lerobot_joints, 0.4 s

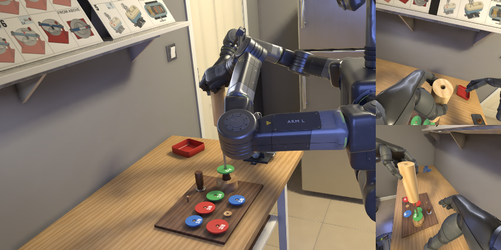R joints 83 62 -56 79 117 -86 -4, 478 -309 355, -29 41 -87, 81 58 0, 96, tips 15 -12 123, 21 106 124, 4 106 125, -13 107 122, -28 104 102. L joints 89 10 -62 106 46 -88 114, 467 -129 416, 17 -70 -69, -97 -23 -1, 45, tips 15 -17 124, 23 -77 126, 6 -77 125, -10 -43 56, -22 -42 51. Torso joints 341. Base. Camera 196 1092 751, 29 -89 -35, -96 -26 -12
{"right_j1.pos": 82.9, "right_j2.pos": 61.7, "right_j3.pos": -55.9, "right_j4.pos": 79.0, "right_j5.pos": 116.8, "right_j6.pos": -85.6, "right_j7.pos": -4.2, "right_grip.pos": 100, "right_thumb_x.pos": 15.0, "right_thumb_y.pos": -12.1, "right_thumb_z.pos": 123.1, "right_index_x.pos": 21.1, "right_index_y.pos": 105.7, "right_index_z.pos": 124.2, "right_middle_x.pos": 4.0, "right_middle_y.pos": 106.4, "right_middle_z.pos": 125.3, "right_ring_x.pos": -12.5, "right_ring_y.pos": 106.7, "right_ring_z.pos": 121.6, "right_little_x.pos": -28.1, "right_little_y.pos": 104.4, "right_little_z.pos": 102.2, "left_j1.pos": 88.6, "left_j2.pos": 10.1, "left_j3.pos": -61.6, "left_j4.pos": 105.9, "left_j5.pos": 46.0, "left_j6.pos": -87.5, "left_j7.pos": 114.2, "left_grip.pos": 47, "left_thumb_x.pos": 15.5, "left_thumb_y.pos": -17.0, "left_thumb_z.pos": 124.3, "left_index_x.pos": 23.2, "left_index_y.pos": -76.5, "left_index_z.pos": 125.5, "left_middle_x.pos": 5.9, "left_middle_y.pos": -77.3, "left_middle_z.pos": 125.1, "left_ring_x.pos": -10.0, "left_ring_y.pos": -42.7, "left_ring_z.pos": 55.6, "left_little_x.pos": -21.8, "left_little_y.pos": -41.6, "left_little_z.pos": 50.8, "t1.pos": 340.8, "forward.pos": 0.0, "left.pos": 0.0, "turn_left.pos": 0.0}

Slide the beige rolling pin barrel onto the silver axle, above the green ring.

{"right_j1.pos": 82.8, "right_j2.pos": 61.7, "right_j3.pos": -56.0, "right_j4.pos": 79.0, "right_j5.pos": 116.8, "right_j6.pos": -85.6, "right_j7.pos": -4.3, "right_grip.pos": 100, "right_thumb_x.pos": 14.9, "right_thumb_y.pos": -12.0, "right_thumb_z.pos": 123.1, "right_index_x.pos": 21.1, "right_index_y.pos": 105.6, "right_index_z.pos": 124.3, "right_middle_x.pos": 3.9, "right_middle_y.pos": 106.3, "right_middle_z.pos": 125.3, "right_ring_x.pos": -12.6, "right_ring_y.pos": 106.7, "right_ring_z.pos": 121.6, "right_little_x.pos": -28.1, "right_little_y.pos": 104.3, "right_little_z.pos": 102.2, "left_j1.pos": 80.7, "left_j2.pos": 12.7, "left_j3.pos": -67.4, "left_j4.pos": 110.3, "left_j5.pos": 37.8, "left_j6.pos": -83.2, "left_j7.pos": 117.2, "left_grip.pos": 31, "left_thumb_x.pos": 18.5, "left_thumb_y.pos": -40.1, "left_thumb_z.pos": 119.2, "left_index_x.pos": 22.0, "left_index_y.pos": -63.5, "left_index_z.pos": 123.5, "left_middle_x.pos": 5.8, "left_middle_y.pos": -66.4, "left_middle_z.pos": 122.1, "left_ring_x.pos": -10.1, "left_ring_y.pos": -42.9, "left_ring_z.pos": 55.3, "left_little_x.pos": -21.5, "left_little_y.pos": -41.6, "left_little_z.pos": 50.9, "t1.pos": 341.4, "forward.pos": -0.1, "left.pos": -0.1, "turn_left.pos": 0.0}
